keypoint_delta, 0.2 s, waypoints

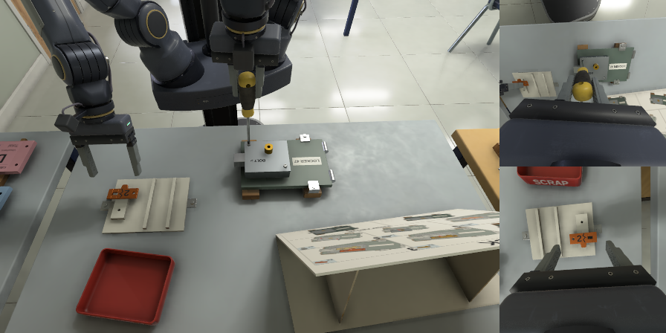R -306 500 350, 1 91 -41, -100 0 -2, 88. L -10 353 434, 0 100 3, 99 1 -10, 33. Base. Camera 582, -1 82 58, 100 2 0

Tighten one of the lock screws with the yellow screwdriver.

R499500500 L498500500489499489514499511 B501499500
